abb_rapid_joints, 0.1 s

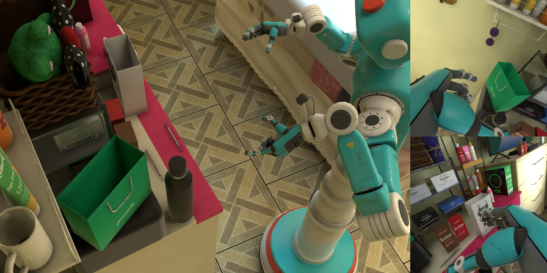R joints 10 30 3 137 -137 62 -101, 352 -111 1102, 39 86 -34, 91 -41 1, 63, tips 10 -8 81, 14 69 82, 3 70 83, -8 70 80, -19 69 68. L joints 70 102 -14 134 78 -90 143, 273 294 1278, 88 -27 -39, -18 -95 25, 47, tips 10 7 79, 10 -69 80, 5 -29 49, -7 -26 44, -14 -26 40. Torso joints 434. Camera 223 835 2095, 15 -52 -84, -96 -29 1
T_ROB_R: MoveAbsJ [10.2,29.9,3.3,136.8,-136.6,62.2,-101.3], vmax, fine, tool0;
T_ROB_R: g_MoveTo 63.4;
T_ROB_R: Set_thumb [9.8,-7.6,81.3];
T_ROB_R: Set_index [13.9,69.4,82.1];
T_ROB_R: Set_middle [2.6,69.8,82.7];
T_ROB_R: Set_ring [-8.3,70.1,80.3];
T_ROB_R: Set_little [-18.6,68.6,67.6];
T_ROB_L: MoveAbsJ [69.5,102.2,-14.0,134.4,77.9,-90.5,143.1], vmax, fine, tool0;
T_ROB_L: g_MoveTo 46.6;
T_ROB_L: Set_thumb [10.1,7.4,79.4];
T_ROB_L: Set_index [10.0,-69.2,80.1];
T_ROB_L: Set_middle [4.5,-29.0,49.0];
T_ROB_L: Set_ring [-7.0,-26.0,43.9];
T_ROB_L: Set_little [-14.4,-25.9,39.8];
Set_torso [433.6];

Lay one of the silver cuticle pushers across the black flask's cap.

T_ROB_R: MoveAbsJ [11.0,31.5,2.8,137.5,-136.7,62.0,-99.2], vmax, fine, tool0;
T_ROB_L: MoveAbsJ [69.4,101.7,-12.3,133.7,78.4,-91.5,142.5], vmax, fine, tool0;
T_ROB_L: g_MoveTo 47.1;
T_ROB_L: Set_thumb [10.0,7.5,79.3];
T_ROB_L: Set_index [9.8,-69.4,80.1];
T_ROB_L: Set_middle [4.5,-29.0,48.9];
T_ROB_L: Set_ring [-7.1,-26.1,44.4];
T_ROB_L: Set_little [-14.0,-25.6,40.5];
Set_torso [409.1];
